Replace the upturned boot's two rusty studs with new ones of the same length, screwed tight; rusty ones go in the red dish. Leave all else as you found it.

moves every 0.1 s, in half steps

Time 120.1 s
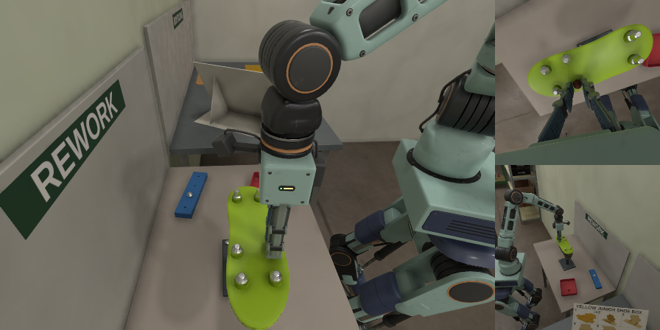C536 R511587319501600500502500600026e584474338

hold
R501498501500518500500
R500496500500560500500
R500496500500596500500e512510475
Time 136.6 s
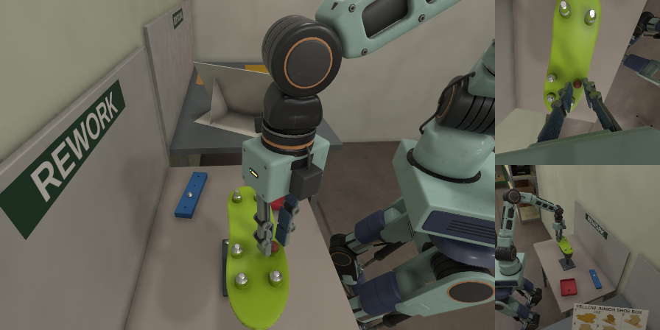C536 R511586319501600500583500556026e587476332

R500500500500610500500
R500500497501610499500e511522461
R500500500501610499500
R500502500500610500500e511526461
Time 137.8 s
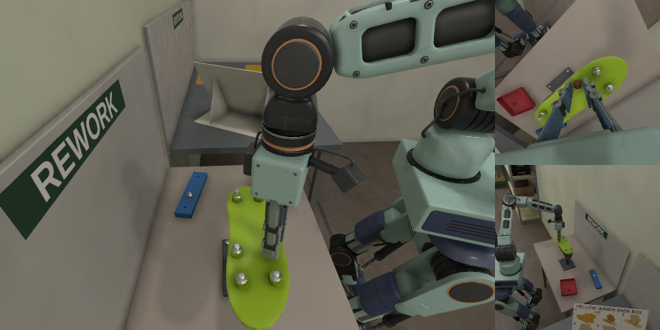C536 R511586319501600499456500410026e595494308

R500502500500610500500
R500502500500608500500e502540472
R500500500500610500500
R500500500500608500500e498540476
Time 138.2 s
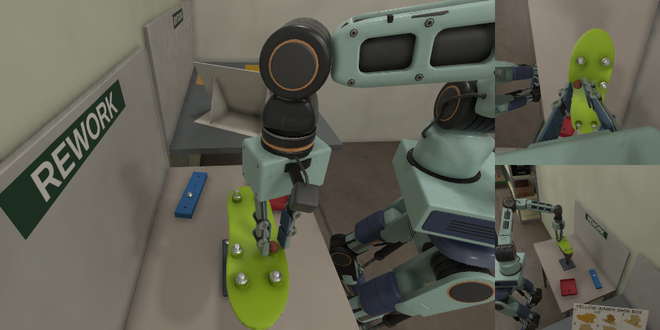C536 R511586319501600500404501472026e595503302

R500500500500610500500
R500502500500608500500e496538480
R500502500500608500500
R500502500500608500500e497536483
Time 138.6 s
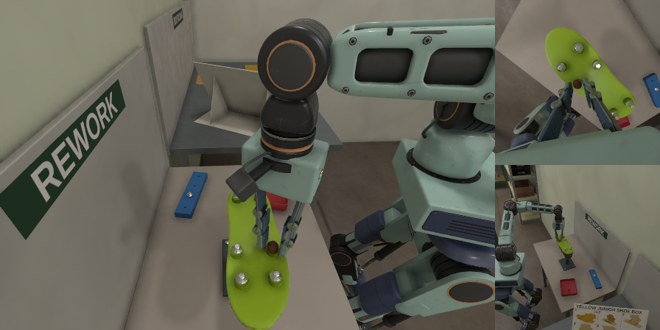C536 R511586319501600500410501544026e595511297

R500500500500608500500
R499502501500604500500e495534487
R499500501500568500500
R500500500500526500500
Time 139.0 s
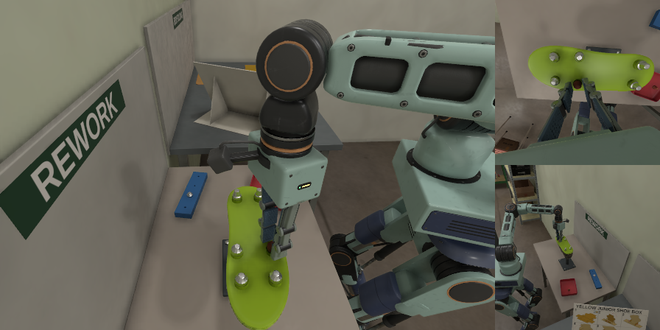C536 R511586319501600499460501592026e594518294

hold
R500500500500500500487
hold
hold
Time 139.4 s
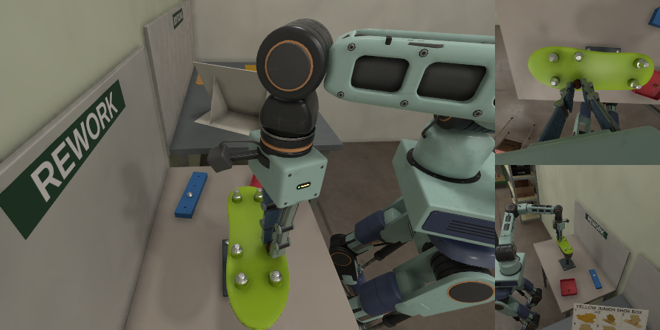C536 R511586319501600499461501592018e594518294

hold
hold
R500500500500500500493
R500500500500494500500
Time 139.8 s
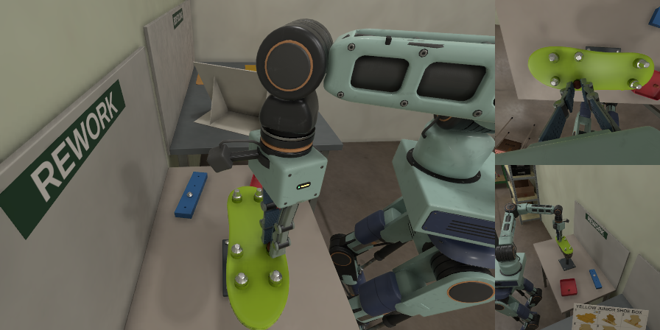C536 R511586319501600499460501592018e594518294

R500500500500458500504
R500500500500416500500e503476508
R500500500500394500500
R500500500500390500500e502466515
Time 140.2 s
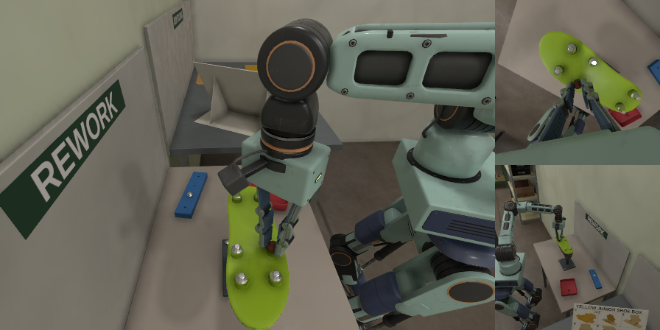C536 R511586319501600500414501550018e595513296

R500500500499392499500
R500500500500390500500e502466518
R500500500500390500500
R500500500500392500500e499464521
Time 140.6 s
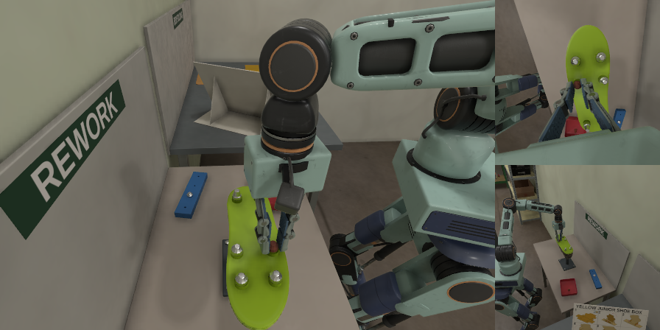C536 R511586319501600500405500470018e595505300

R500500500499390499500
R500500500499390499500e497464524
R500500500500390500500
R500500500500392500500
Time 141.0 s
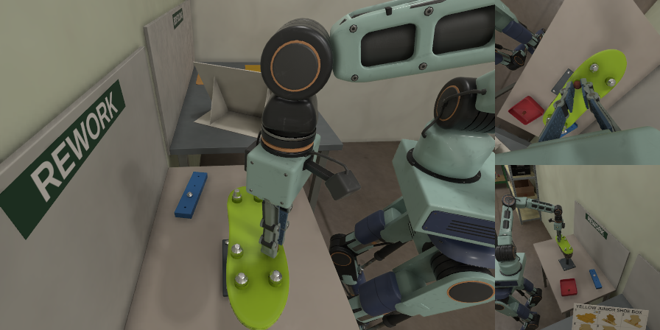C536 R511586319500600500458500409018e595497306

R500500500499390499500e494462533
R500500500499390499500
R500500500500390500500e493466534
R500500500500390500500
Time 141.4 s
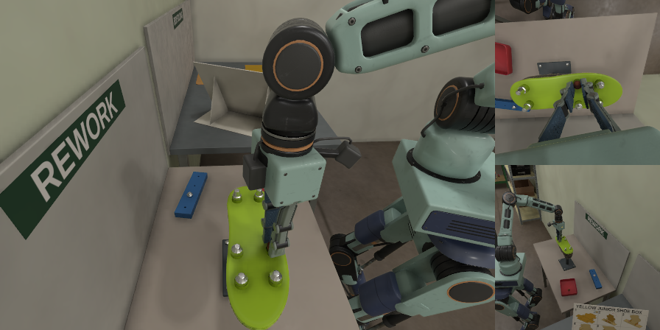C536 R511586319501600500539499408018e593489313

R500500500500390500500e490468537
R500500500500390500500
R500500500500392500500e489474536
R500500500500392500500
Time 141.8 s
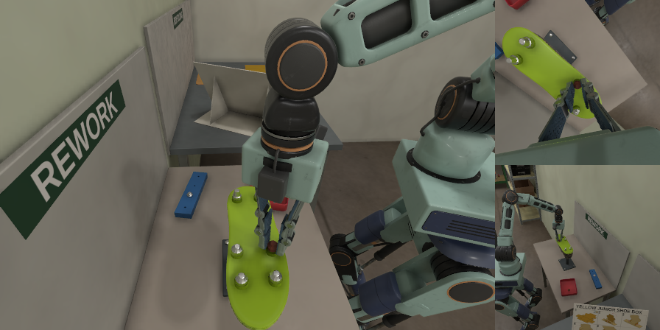C536 R511586319501600500595499468018e591482322

R500500500500392500500e487478534
R500500500500390500500
R500500500500392500500e487482534
R500498500500390500500
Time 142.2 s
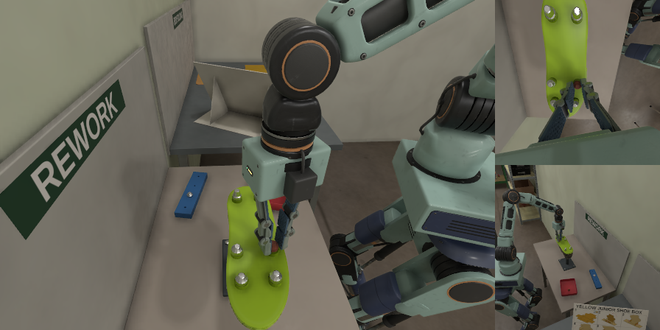C536 R511586319501600500587499549018e588477330

R500496500500390500500e487484532
R500496500500392500500
R500494500500392500500e490488529
R500492500500396500500
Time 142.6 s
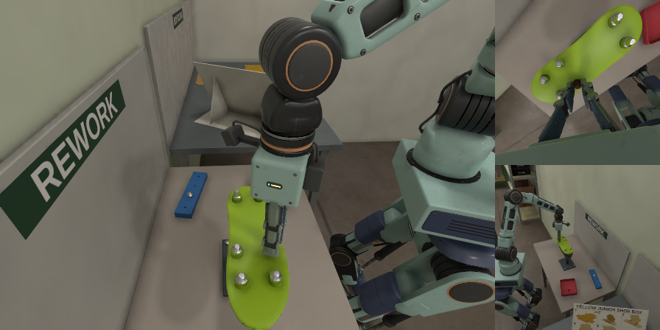C536 R511586319501600500532499595018e585474336

R500492500500434500500
R500492500500476500500
hold
hold
R501500501
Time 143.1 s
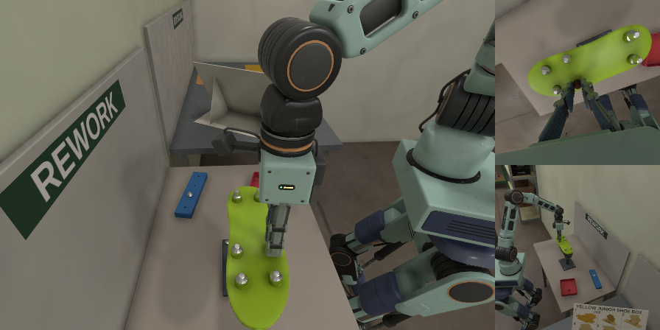C536 R511586319501600500503500600018e584473339

hold
hold
hold
R500500500500500500510
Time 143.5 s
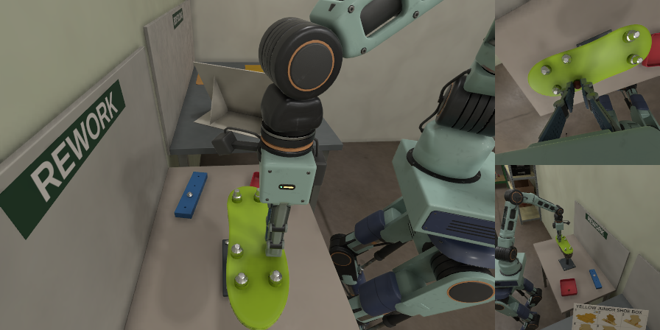C536 R511586319501600500503500600018e584473339

R500500500500500500507
hold
hold
R501498501500514500500
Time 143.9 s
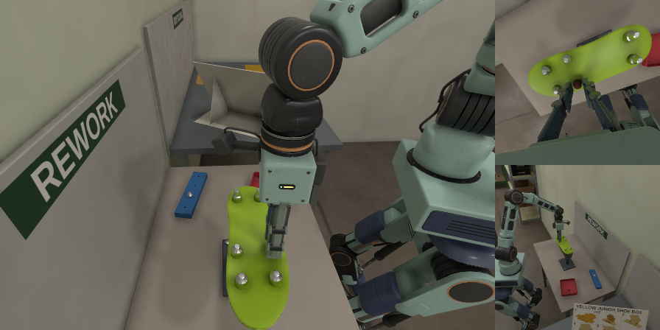C536 R511586319501600500504500600025e584473339

R501496501500556500500
R500496500500592500500e512508478
R500498497500606500500
R500500497500608500500e512512470
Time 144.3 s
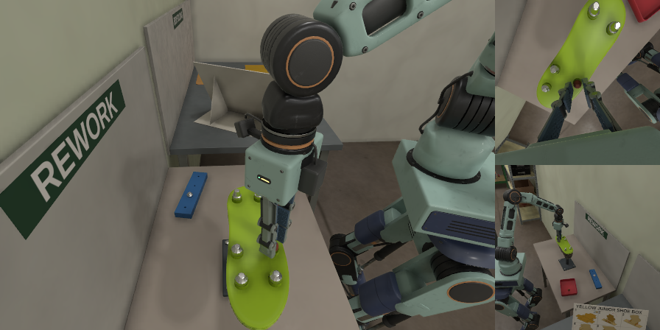C536 R511585319501600500566499575025e586475335

R500500500500610500500
R500502500500610500500e513516466
R500500500500610500500
R500500500500608500500e513520463
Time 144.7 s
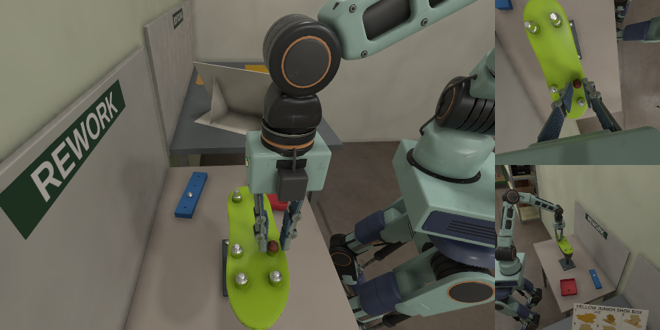C536 R511585319501600500600499500025e589478328

R500502500500608500500
R500502500500608500500e511526461
R500500500500610500500
R500500500500610500500e510530460
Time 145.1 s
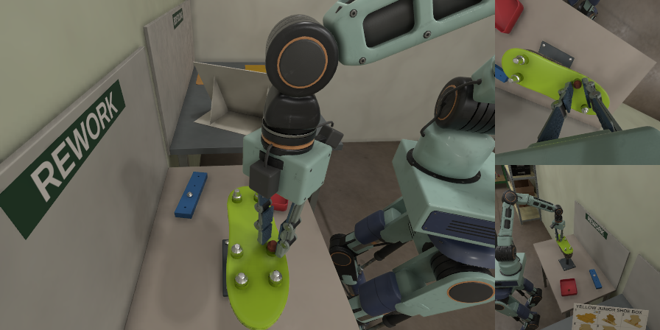C536 R511586319501600500574499433025e592483320

R500502500500608500500
R500502500500608500500e508534461
R500502500499610499500
R500500500500610500500e506538464
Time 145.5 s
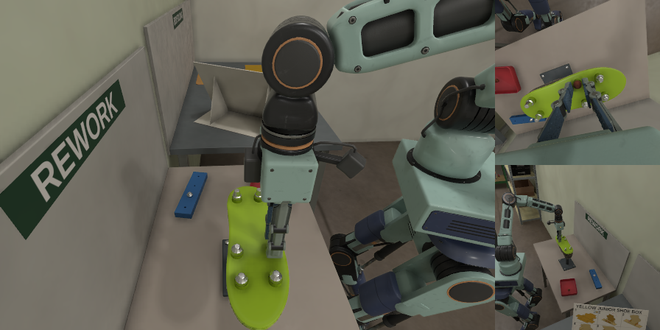C536 R511586319501600499490499400025e594490312

R500500500500610500500
R501502499500608500500e503540467
R499502501500610500500
R500502500500608500500e502540472
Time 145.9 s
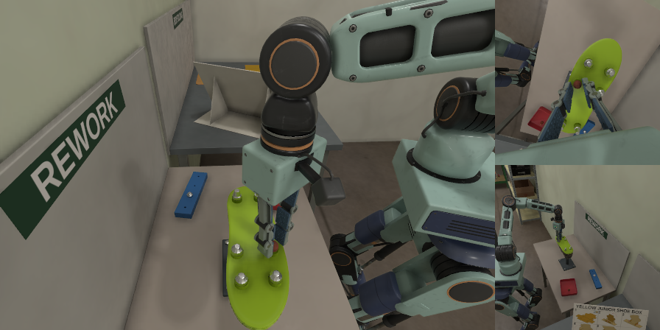C536 R511586319501600499420500441025e595499304

R500500500500610500500
R500500500500610500500e500540476
R500502500500608500500
R500502500500610500500e498538479
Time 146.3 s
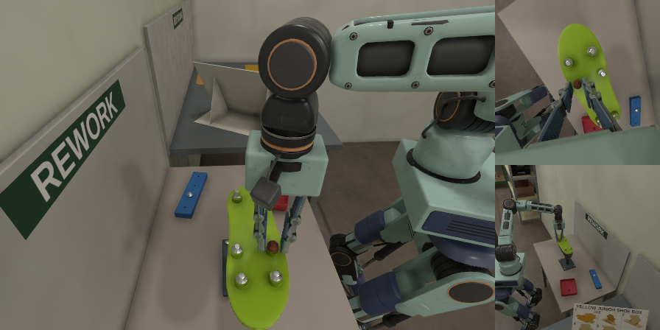C536 R511586319501600500402501520025e595507299

R500500500500610500500
R500502500500608500500e497536483
R500502500500610500500
R500500500500596500500e497532489
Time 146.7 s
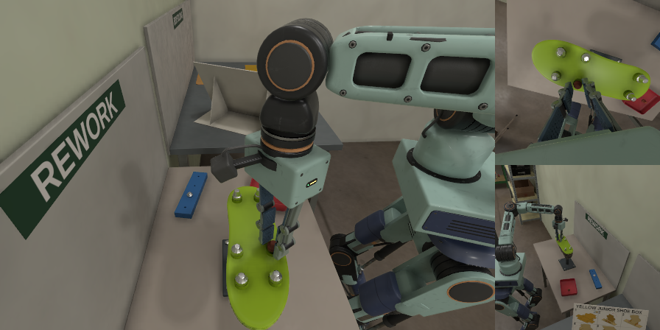C536 R511586319501600500447501585025e594515295

R499500501500554500500
R500500500
hold
R500500500500500500487
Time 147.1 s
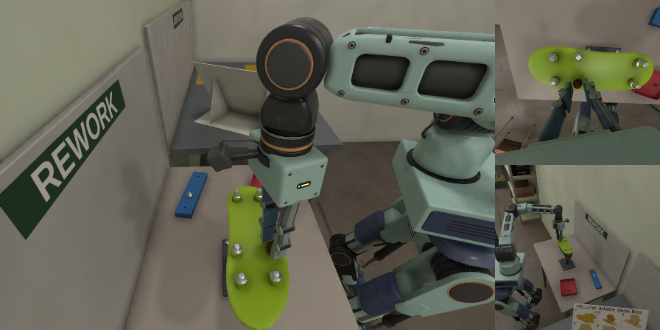C536 R511586319501600499461501592025e594518295

hold
hold
hold
hold
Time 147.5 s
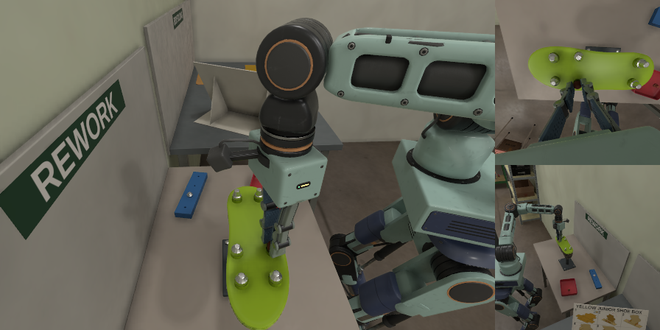C536 R511586319501600499461501592018e594518295

R500500500500500500493
R500500500500486500500
R500500500500444500500e503484506
R500500500500406500500
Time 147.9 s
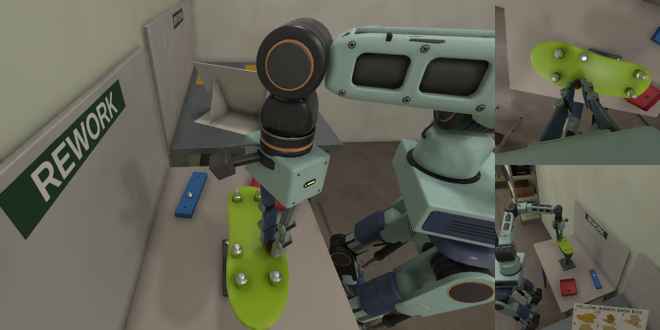C536 R511586319501600500445501583018e594516295

R500500500500392500500e503466514
R500500500500392500500
R500500500500390500500e502464518
R500500500499390499500e499466518
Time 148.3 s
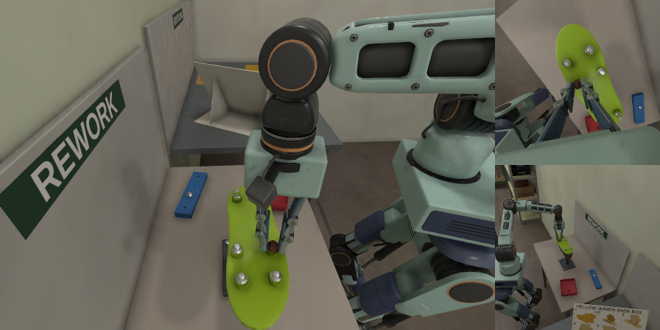C536 R511586319501600500400501505018e595508299

R500500500499392499500
R500500500500390500500e501462523
R500500500500390500500
R500500500499388499500e497462527
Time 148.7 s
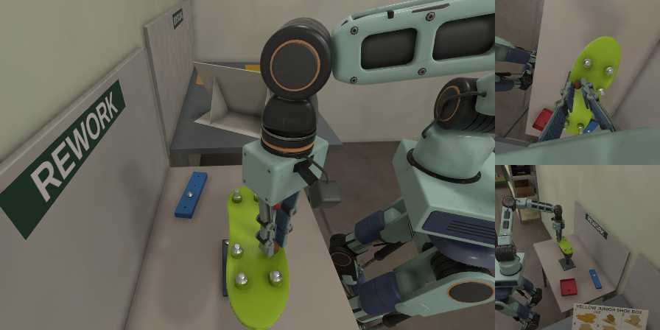C536 R511586319501600500429500429018e595500304

R500500500499390499500
R500500500500392500500e496462531
R500500500500390500500
R500500500499390499500e493464534
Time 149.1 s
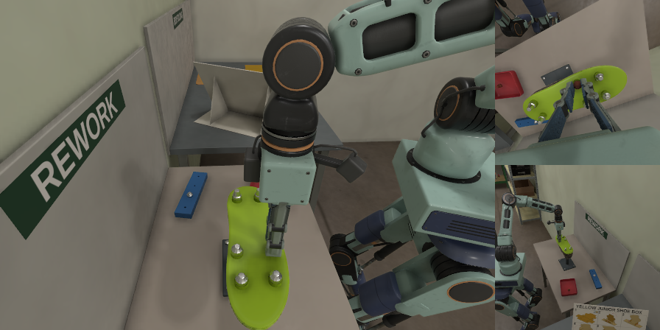C536 R511586319501600500494500400018e594491311

R500500500499390499500
R500500500500392500500e491468536
R500500500500390500500
R500500500500390500500e489472536
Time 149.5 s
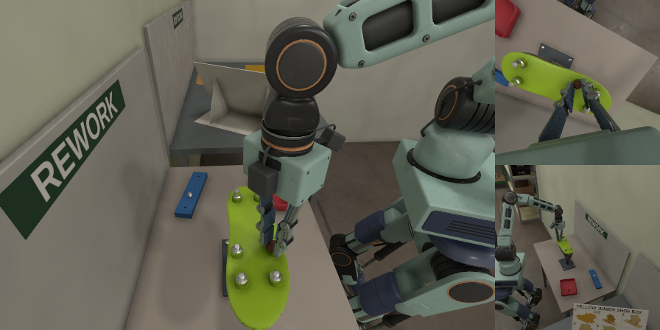C536 R511586319501600500577499437018e592484319

R500500500500390500500
R500500500500390500500e487476537
R500500500500390500500
R500500500500392500500e487482534
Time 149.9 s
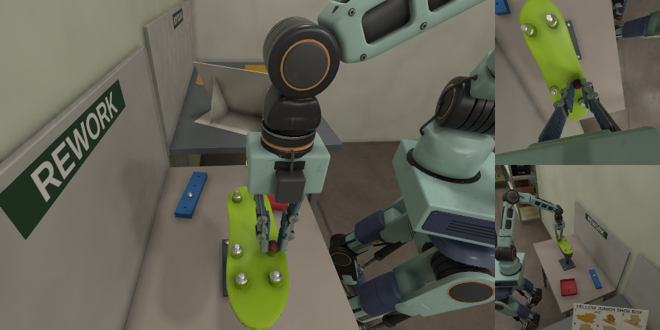C536 R511586319501600500599499515018e589479327

R500498500500392500500
R500498500500390500500e487484532
R500496500500390500500
R500494500500390500500e488486530
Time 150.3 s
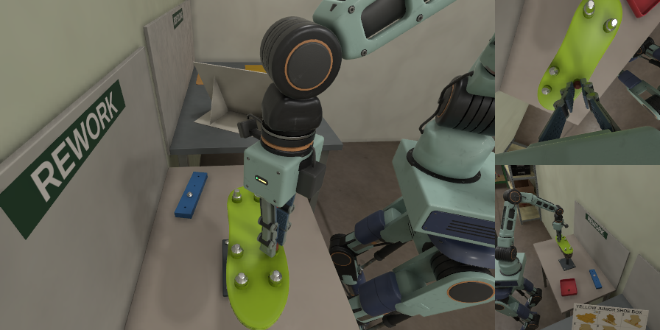C536 R511586319501600500555499584018e586475334

R500494500500392500500
R500492500500404500500
R500492500500446500500
hold
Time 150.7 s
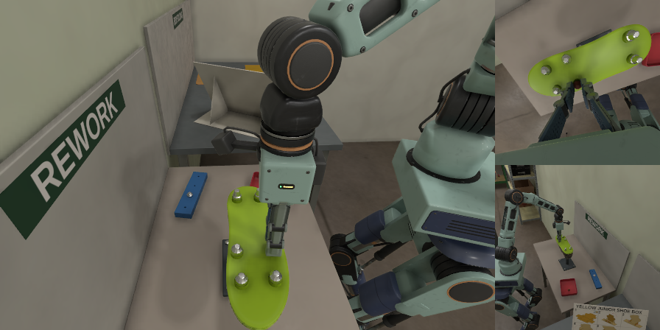C536 R511586319501600500503500600018e584473340

hold
R501500501500500500500
hold
hold
hold
